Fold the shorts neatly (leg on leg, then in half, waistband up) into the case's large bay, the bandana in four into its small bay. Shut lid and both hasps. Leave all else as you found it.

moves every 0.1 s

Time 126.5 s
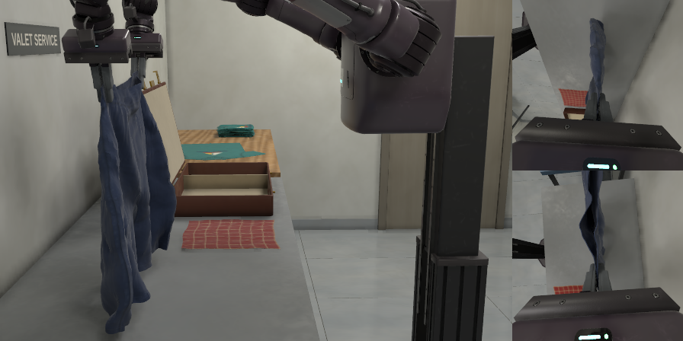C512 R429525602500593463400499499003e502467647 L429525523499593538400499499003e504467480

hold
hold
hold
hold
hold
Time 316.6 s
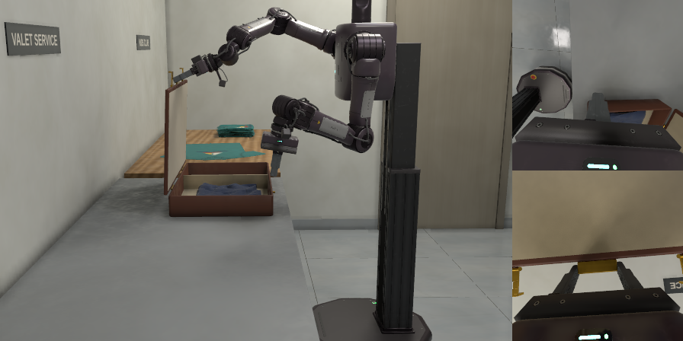C512 R426532795409542499501500400070e523475859 L513600694482598505402482500000e588578746

R535502499500500497500e504492505
R536503499500500497500
R536504499500500496500
R536506499500500496500
R537507499500500497500
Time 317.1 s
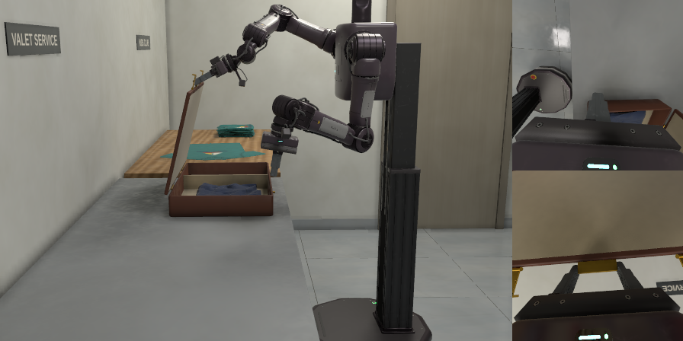C512 R445534795412548500500500400070e525472863 L513600694482598505402482500000e588578746

R538509499500500497500
R537510499500500496500e501498498
R537512499500500496500e501496495
R537513499500500496500e503491490
R537515499500500496500e506484484
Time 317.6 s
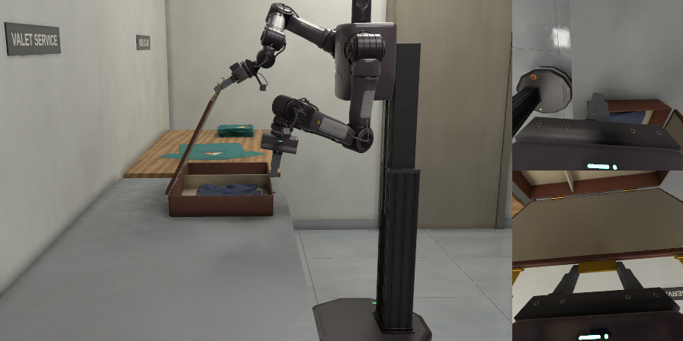C512 R464542795415553499500500400070e526470861 L513600694482598505402482500000e588578746

R536516499500500497500e508481479
R535518499500500497500e509481476
R534519499500500497500e510483472
R533520499500500497500e507489474
R531521499500500497500e506492472
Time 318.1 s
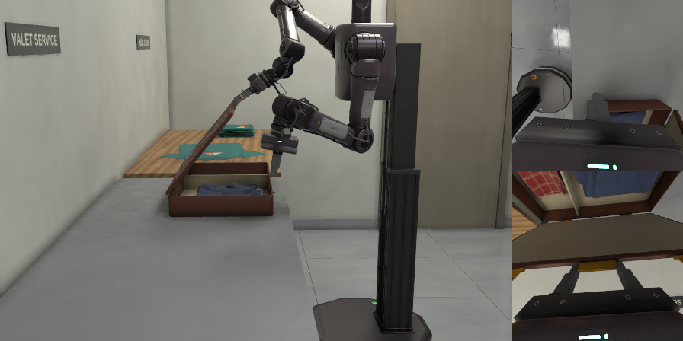C512 R480552795418557499501500400070e530461847 L513600694482598505402482500000e588579746

R530522499500500497500e504497473
R528522499500500497500e499506478
R527523499500500497500e496511481
R525523499500500497500
R524524499501500497500
